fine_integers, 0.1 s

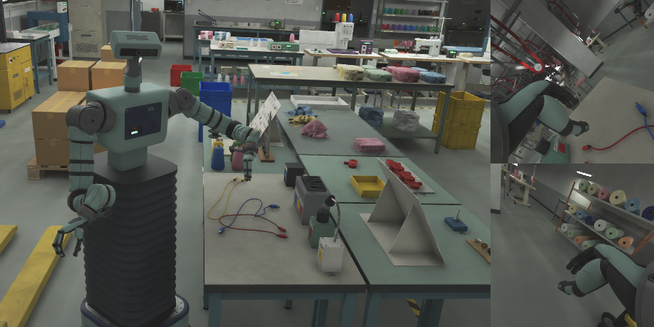R 378 -539 110, 28 -29 -91, -33 -92 19, 25, tips 13 21 104, 17 58 105, 3 58 105. L 501 169 199, 29 -30 -91, -58 70 -42, 40, tips 13 -13 105, 18 -66 105, 3 -65 105. Base. Camera 1592 -1240 914, -58 74 -34, 77 63 5
37781,-53937,10991,28134,-4406,4866,2452,1285,2091,10438,1743,5795,10519,344,5810,10516,50112,16905,19904,-9887,27314,-5873,3984,1297,-1299,10467,1782,-6566,10535,350,-6519,10504,0,0,0

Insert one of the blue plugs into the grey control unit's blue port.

37781,-53848,11043,28115,-4401,4865,2491,1283,2019,10462,1741,5813,10522,350,5765,10500,50110,16997,19884,-9896,27312,-5916,4026,1310,-1225,10412,1778,-6638,10549,354,-6535,10480,-119,574,369
